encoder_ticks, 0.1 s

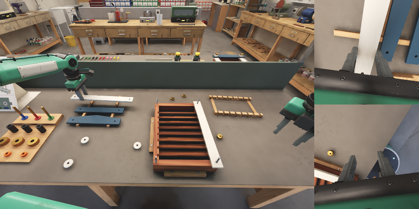R joints 118 73 -107 123 -79 94 -85, 453 -361 179, 1 -1 -100, -71 -71 0, 45. L joints 108 59 -122 75 104 -76 -73, 644 534 73, 1 -1 -100, -100 -10 -1, 37. Torso joints 604. Base. Head 10 42. Camera 137 15 541, 73 13 -67, 17 -99 0
3386,2880,832,3451,1148,3114,1075,45,3282,2725,656,2900,3230,1182,1215,37,604,0,0,2048,2161,2526

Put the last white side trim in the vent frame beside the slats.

3384,2879,831,3450,1147,3112,1075,45,3311,2708,663,2963,3231,1158,1161,27,605,0,0,2048,2161,2527
